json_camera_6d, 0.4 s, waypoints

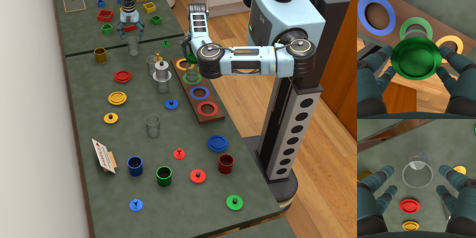R -220 -395 1723, -1 67 74, 100 4 -2, 66, tips 18 -41 131, 19 41 131, -19 42 131, -19 -41 131. L 72 -265 1580, 0 67 74, -67 -55 50, 67, tips 19 41 131, 19 -42 131, -19 -42 131, -19 41 131. Base. Camera 1128, 0 -67 -74
{"right": {"position": [-0.220, -0.395, 1.723], "rotation": [0.042, -0.743, 0.668, 0.999, 0.035, -0.023], "gripper": 0.066, "thumb": [0.018, -0.041, 0.131], "index": [0.019, 0.041, 0.131], "middle": [-0.019, 0.042, 0.131], "ring": [-0.019, -0.041, 0.131]}, "left": {"position": [0.072, -0.265, 1.580], "rotation": [-0.747, 0.496, -0.443, -0.665, -0.553, 0.502], "gripper": 0.067, "thumb": [0.019, 0.041, 0.131], "index": [0.019, -0.042, 0.131], "middle": [-0.019, -0.042, 0.131], "ring": [-0.019, 0.041, 0.131]}, "base": [0.000, 0.000, 0.000]}

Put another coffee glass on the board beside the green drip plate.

{"right": {"position": [-0.219, -0.395, 1.721], "rotation": [0.042, -0.743, 0.668, 0.999, 0.035, -0.023], "gripper": 0.066, "thumb": [0.018, -0.041, 0.131], "index": [0.019, 0.042, 0.131], "middle": [-0.019, 0.042, 0.131], "ring": [-0.019, -0.042, 0.131]}, "left": {"position": [0.071, -0.263, 1.579], "rotation": [-0.747, 0.496, -0.443, -0.665, -0.554, 0.501], "gripper": 0.053, "thumb": [0.019, 0.038, 0.131], "index": [0.019, -0.035, 0.131], "middle": [-0.019, -0.036, 0.131], "ring": [-0.019, 0.035, 0.131]}, "base": [0.000, 0.000, 0.000]}
